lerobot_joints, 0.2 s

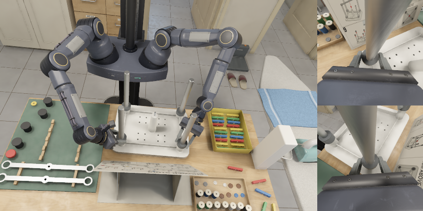R joints 10 78 31 54 -11 73 -110, 545 3 83, -38 59 -71, 84 54 0, 49. L joints 49 49 26 101 47 10 -120, 553 306 81, 59 -38 -71, -53 -84 1, 50. Torso joints 581. Base. Camera 1086 65 1061, -61 10 -79, 0 99 13
{"right_j1.pos": 9.8, "right_j2.pos": 78.4, "right_j3.pos": 31.2, "right_j4.pos": 54.4, "right_j5.pos": -11.1, "right_j6.pos": 73.0, "right_j7.pos": -109.7, "right_grip.pos": 45, "left_j1.pos": 49.3, "left_j2.pos": 48.5, "left_j3.pos": 26.2, "left_j4.pos": 101.0, "left_j5.pos": 46.8, "left_j6.pos": 9.6, "left_j7.pos": -119.8, "left_grip.pos": 45, "t1.pos": 581.1, "forward.pos": 0.0, "left.pos": 0.0, "turn_left.pos": 0.0}

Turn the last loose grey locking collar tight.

{"right_j1.pos": 13.4, "right_j2.pos": 74.0, "right_j3.pos": 30.8, "right_j4.pos": 65.4, "right_j5.pos": -8.4, "right_j6.pos": 59.2, "right_j7.pos": -102.4, "right_grip.pos": 42, "left_j1.pos": 43.1, "left_j2.pos": 48.4, "left_j3.pos": 16.7, "left_j4.pos": 94.1, "left_j5.pos": 39.7, "left_j6.pos": 24.9, "left_j7.pos": -118.7, "left_grip.pos": 42, "t1.pos": 581.7, "forward.pos": 0.2, "left.pos": 0.0, "turn_left.pos": 0.0}
